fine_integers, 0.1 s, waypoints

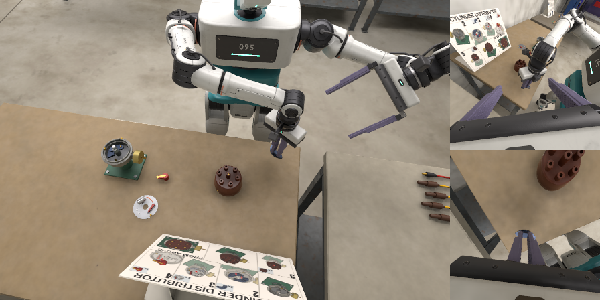R 387 141 77, 0 0 -100, -62 -78 0, 14. L 385 285 309, 18 -74 -65, -80 -49 34, 128. Camera 883 10 903, -50 -6 -86, -11 99 0
38685,14130,7724,29641,-10345,2,1360,38453,28451,30945,21523,-10020,6913,12800

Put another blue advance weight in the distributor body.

38890,12168,8724,29700,-10315,13,1060,38413,28526,30955,21527,-10017,6919,12800
